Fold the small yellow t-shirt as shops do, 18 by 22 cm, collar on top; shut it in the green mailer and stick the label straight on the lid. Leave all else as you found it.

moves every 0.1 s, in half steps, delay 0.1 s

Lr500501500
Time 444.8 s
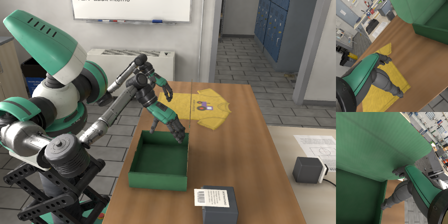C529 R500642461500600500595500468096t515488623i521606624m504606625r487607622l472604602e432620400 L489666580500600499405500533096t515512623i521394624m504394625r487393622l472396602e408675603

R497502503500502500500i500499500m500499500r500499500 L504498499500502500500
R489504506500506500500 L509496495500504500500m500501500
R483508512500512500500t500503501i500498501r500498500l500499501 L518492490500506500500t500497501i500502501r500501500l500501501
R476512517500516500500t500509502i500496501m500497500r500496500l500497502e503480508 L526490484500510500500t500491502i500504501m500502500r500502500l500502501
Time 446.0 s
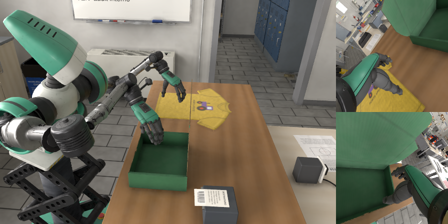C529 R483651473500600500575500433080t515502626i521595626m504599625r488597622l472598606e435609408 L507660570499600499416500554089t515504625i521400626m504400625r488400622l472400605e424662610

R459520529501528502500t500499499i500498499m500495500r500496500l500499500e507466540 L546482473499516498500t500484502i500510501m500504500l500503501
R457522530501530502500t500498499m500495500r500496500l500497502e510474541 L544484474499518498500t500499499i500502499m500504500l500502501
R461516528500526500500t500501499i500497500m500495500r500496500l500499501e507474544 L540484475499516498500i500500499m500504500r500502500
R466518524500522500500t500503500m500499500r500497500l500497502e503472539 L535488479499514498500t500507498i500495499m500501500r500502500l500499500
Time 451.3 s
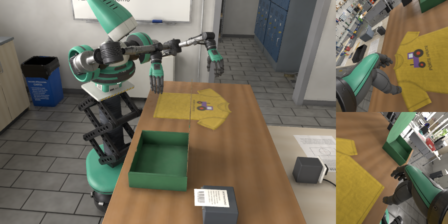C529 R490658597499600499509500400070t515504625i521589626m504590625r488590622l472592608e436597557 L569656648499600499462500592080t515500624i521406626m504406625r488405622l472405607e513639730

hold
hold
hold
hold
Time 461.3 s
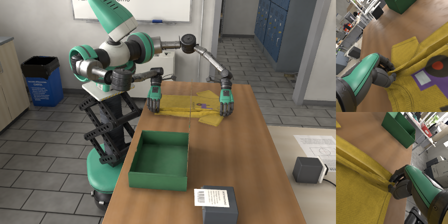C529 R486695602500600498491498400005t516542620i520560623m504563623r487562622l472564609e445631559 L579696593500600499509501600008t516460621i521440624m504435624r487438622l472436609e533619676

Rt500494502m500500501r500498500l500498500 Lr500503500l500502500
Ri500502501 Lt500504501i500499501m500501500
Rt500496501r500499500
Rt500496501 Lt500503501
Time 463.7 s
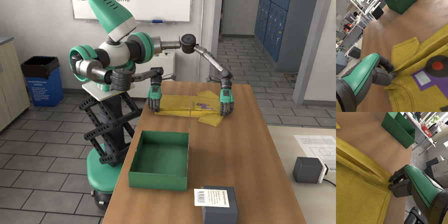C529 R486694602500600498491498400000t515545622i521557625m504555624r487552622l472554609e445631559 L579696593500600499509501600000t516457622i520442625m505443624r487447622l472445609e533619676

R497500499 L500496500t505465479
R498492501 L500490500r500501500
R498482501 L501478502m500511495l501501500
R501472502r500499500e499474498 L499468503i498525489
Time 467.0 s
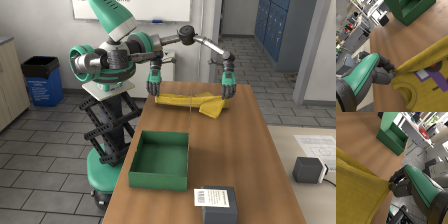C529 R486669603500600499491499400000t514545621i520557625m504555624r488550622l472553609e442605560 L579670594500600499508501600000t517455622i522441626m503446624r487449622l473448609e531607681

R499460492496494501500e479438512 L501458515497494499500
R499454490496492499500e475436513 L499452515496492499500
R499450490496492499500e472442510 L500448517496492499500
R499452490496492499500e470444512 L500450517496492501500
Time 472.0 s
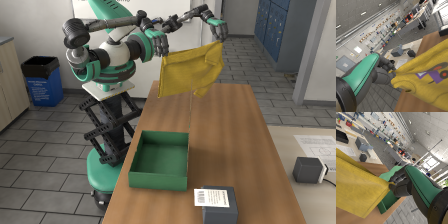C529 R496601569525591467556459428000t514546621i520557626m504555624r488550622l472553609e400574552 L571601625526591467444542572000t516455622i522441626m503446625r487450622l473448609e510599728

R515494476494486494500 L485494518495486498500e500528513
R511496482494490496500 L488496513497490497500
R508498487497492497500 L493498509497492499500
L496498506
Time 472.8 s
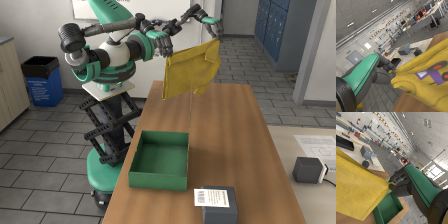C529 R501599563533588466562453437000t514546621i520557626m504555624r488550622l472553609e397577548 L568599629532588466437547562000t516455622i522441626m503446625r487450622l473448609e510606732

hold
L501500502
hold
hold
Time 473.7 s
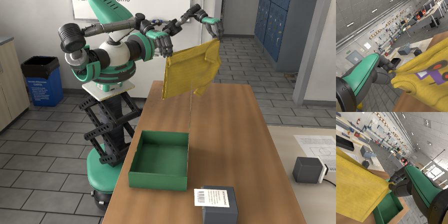C529 R501599563533588466562453437000t514546621i520557626m504555624r488550622l472553609e397577548 L568599629532589466437547562000t516455622i522441626m503446625r487450622l473448609e510607732

B502497518
B503495532
B504493544
B505492555
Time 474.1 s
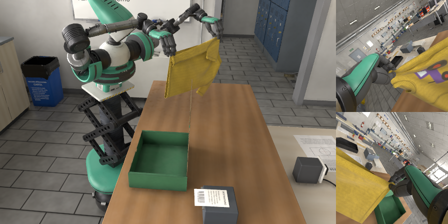C529 R506599567535588469566453441000t514546621i520557626m504555624r488550622l472553609e402577546 L569599638534589469433546558000t516455622i522441626m503446625r487450622l473448609e506607735

B506490565
B506489572
B507488577
B508488579
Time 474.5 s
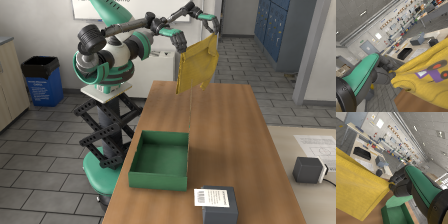C529 R520599582540588476576453455000t514547621i520557626m504555624r488550622l472553609e420577542 L568599663540589476424547545000t516455622i522441626m503446625r487450622l473448609e489607746

B508488580
B507489577
B507489573
B506490566
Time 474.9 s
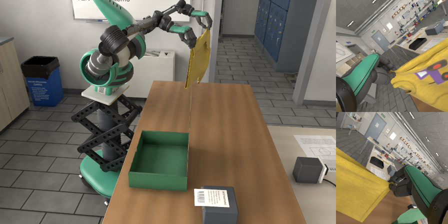C529 R532599603545588485584453473000t514547621i520557625m504555624r488550622l472553609e444577541 L561599692544589485416547526000t516455622i522441626m503446625r487450622l473448609e465607756

B505491557
B504493546
B503495534
B502497520
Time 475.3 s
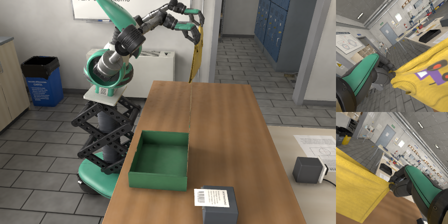C529 R537599618546588492587453486000t514547621i520557625m504555624r488550622l472553609e462577544 L552599711546588492412547513000t515455622i522442626m503446625r487450622l473448609e447607760

hold
hold
hold
hold
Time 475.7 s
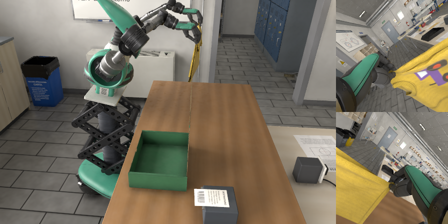C529 R538599621547588493587453488000t514547621i520557625m504555624r488550622l472553609e465577546 L551599714546588493412547511000t515455622i522442626m503446625r487450622l473448609e443607760

hold
hold
hold
hold
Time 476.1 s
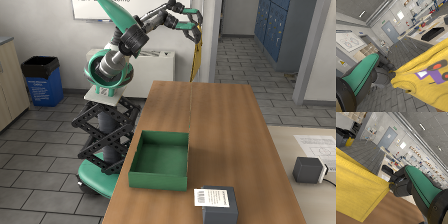C529 R538599621547588493587453488000t514547621i520557625m504555624r488550622l472553609e465577545 L551599714546589493412547511000t515455622i522442626m503446625r487450622l473448609e443607760

hold
hold
hold
hold
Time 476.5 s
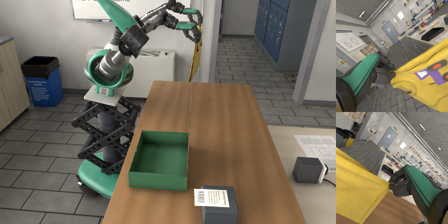C529 R538599621547588493587453488000t514547621i520557625m504555624r488550622l472553609e465577545 L551599714546589493412547511000t515455622i522442626m503446625r487450622l473448609e443607760

hold
hold
hold
hold
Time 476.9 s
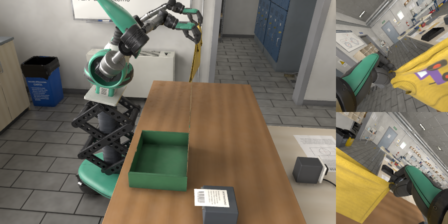C529 R538599621547588493587453488000t514547621i520557625m504555624r488550622l472553609e465577545 L551599714546588493412547511000t515455622i522442626m503446625r487450622l473448609e443607760

hold
R507500495 L507500495
R516500490499500498500 L516500490499500498500
R526500484501500496500 L524498483501500496500
R535500479500500494500 L533498480500500494500t506465478
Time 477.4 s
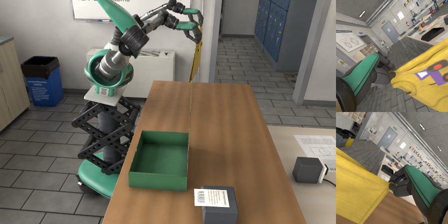C529 R540599620547588493587453488000t514547621i520557625m504555624r488550622l472553609e465578545 L552599713546588493412547511000t515455622i522442626m503446625r487450622l473448609e443604759

R543500472499500492500 L542498475499498492500
R549500470499498492500 L548500473499498490500
R553500469499498490500 L551500470499498490500
R553502469499498490500 L551498470499500490500
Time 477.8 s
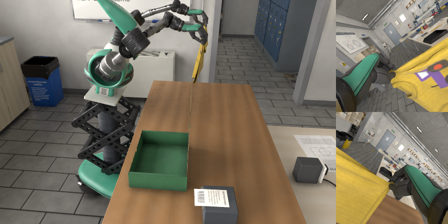C529 R548599615551586493585448489000t514547621i520557625m504555624r488550622l472553609e466580543 L561599709551586493415551510000t515454622i523441626m503446625r487450622l473448609e445596756

R553500469499500490500 L550498468499500490500
R553500469499500492500 L551498470499500490500
R553500469499498492500 L551498470499498490500
R553500469499498490500 L551500470499498490500
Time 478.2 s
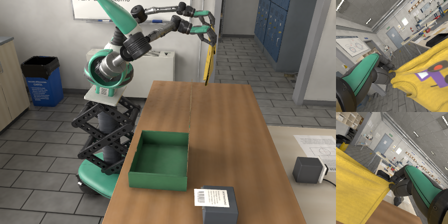C529 R560599608557582492581443490000t514547621i520557625m504555624r488550622l472553609e468584541 L571599702556582493418557510000t515454622i523441626m503446625r487450622l473448609e451587750

R553500469499500490500 L549500470499500490500
R553500469500500489500e505510496 L549500470499500490500
R553500469500498489500 L549498470499498490500
R551500470499498490500 L551498470499498490500
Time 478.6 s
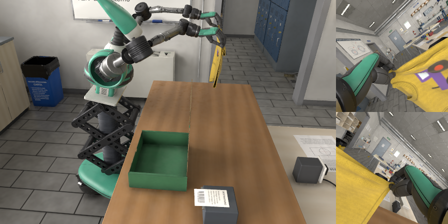C529 R571599602562578492578438491000t514547621i520557625m504555624r488550622l472553609e470587539 L582599696561579492422562509000t515454622i523441626m503446625r487450622l473448609e459583743

R551500470499500492500 L551498470499500490500
R553500469499500492500 L551500470499500490500
R553500469499498490500 L549500470499498490500
R553500471499498490500 L549500470499498490500l500501500
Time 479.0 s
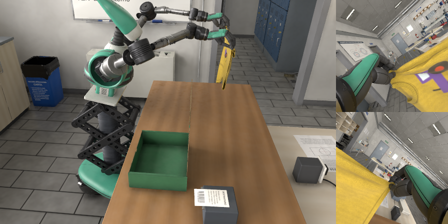C529 R582599596566574492574433492000t514547621i520557625m504555624r488550622l472553609e472590539 L593599690566575492426567508000t515454622i523441626m503445625r487450622l473448609e468581736

R553500469499500490500 L549498470499498490500e548518475
R553500469499500490500 L551498470499500490500e552528478
R551500471500498489500 L551500471499500490500e552534478
R553502471500498489500 L551500471499500490500e551538476
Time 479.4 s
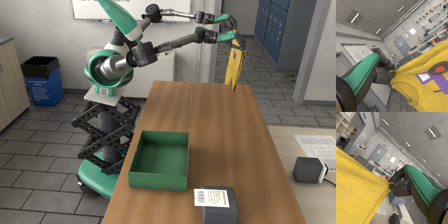C529 R594599589571570492569428493000t514547621i520557625m504555624r488550622l472553609e476593541 L604599683571570492430571506000t515454622i523441627m503445625r487450622l472449609e478584730

R553500469499500490500 L549500470499498490500e547534471
R551500470499500492500 L549498470499498490500e546534467
R545500472499500492500 L543500472499498492500
R538500476499500492500 L537500479499500492500
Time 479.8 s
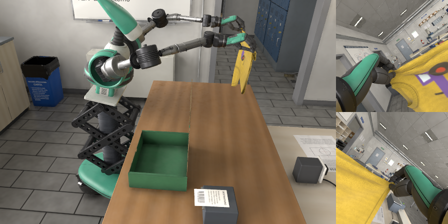C529 R605599583575565492565424494000t514547621i520557625m504555624r488550622l472553609e480597544 L614599677575566492435576505000t515454622i523441627m503445625r487450622l472449609e488591724

R528500484500500494500 L526498483500500494500e524524479
R519498489 L518498490e521528488
R511498494499498498500 L509498495499500498500e511516494
R503496497499500498500 L502498499
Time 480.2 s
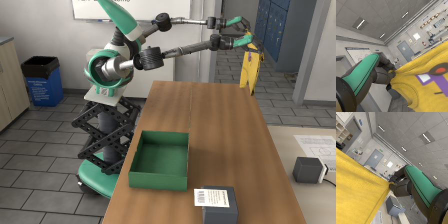C529 R612600579578562492562422494000t514547621i520557625m504555624r488550622l472553609e483599546 L621600673577563493437578505000t515454622i523441627m503445625r487450622l472449609e494596719

R497498499499500498500 L498498501499500498500
hold
hold
hold
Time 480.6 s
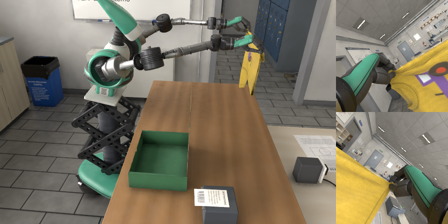C529 R612599579578562492561421495000t514547621i520557625m504555624r488550622l472553609e483600546 L621600673578562492438578505000t515454622i523441627m503445625r487450622l472449609e494597719

hold
hold
R500498500
hold
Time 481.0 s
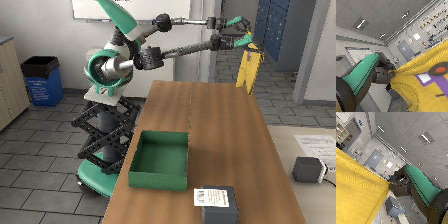C529 R612599579578562492561421495000t514547621i520557625m504555624r488550622l472553609e483600546 L621600673578562492438578505000t515454622i523441627m503445625r487450622l472449609e494597719

hold
R498498501
hold
hold
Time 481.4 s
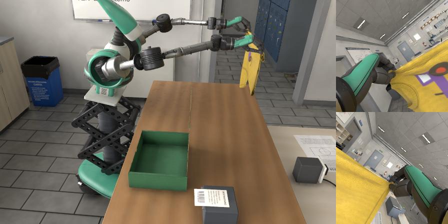C529 R612599579578562492561421495000t514547621i520557625m504555624r488550622l472553609e483600547 L621600673578562492438578505000t515454622i523441627m503445625r487450622l472449609e494597719

hold
hold
hold
hold
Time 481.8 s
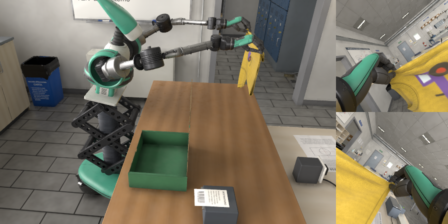C529 R612599579578562492561421495000t514547621i520557625m504555624r488550622l472553609e483600547 L621600673578562492438578505000t515454622i523441627m503445625r487450622l472449609e494597719

hold
hold
hold
hold
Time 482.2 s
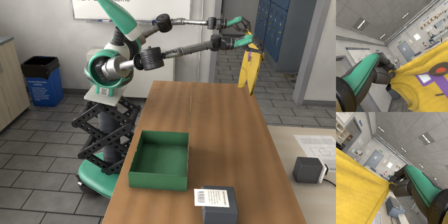C529 R612599579578562492561421495000t514547621i520557625m504555624r488550622l472553609e483600546 L621600673578562492438578505000t515454622i523441627m503445625r487450622l473449609e494597719

hold
hold
R496506499 L496504499
R492514501501500502500 L492514501
R485524501 L485524501501500502500
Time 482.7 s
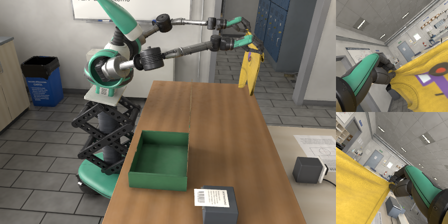C529 R612600579578562492561421495000t514547621i520557625m504555624r488550622l472553609e483600546 L621600673578562492438578505000t515454622i523441627m503445625r487450622l472449609e494597719

R482530502501500502500 L482532502501500504500
R477540502499500504500 L477538502499500504500
R473544503500500506500 L473544503499500504500
R469546502 L472546504499500504500
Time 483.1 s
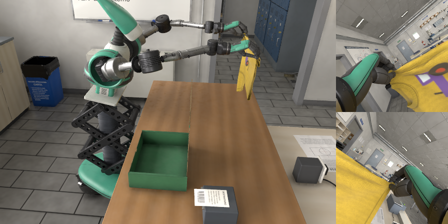C529 R608607579577564492563423494000t514547621i520557625m504555624r488550622l472553609e481602542 L617607673577564492436577505000t515454622i523441627m503445625r487450622l472449609e493599723

R467546503502500506500 L470546504502500506500
R467544503501500508500 L467544503503500508500
R465540504501500508500e485498482 L465542502501500508500
R463540504501500508500 L465540502499500509500
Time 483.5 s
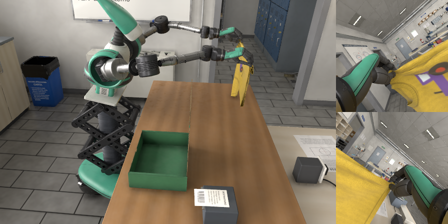C529 R601617580574567493567426494000t514547621i520557625m504555624r488550622l472553609e478604537 L610617674574567493433574506000t515454622i523441627m503445625r487450622l472449609e490601729

R463538502501500508500 L463540504501500508500
R461538503500500511500 L461538503501500510500
R458538502501500510500 L461538503501500510500
R459536504501500508500 L459538504501500510500
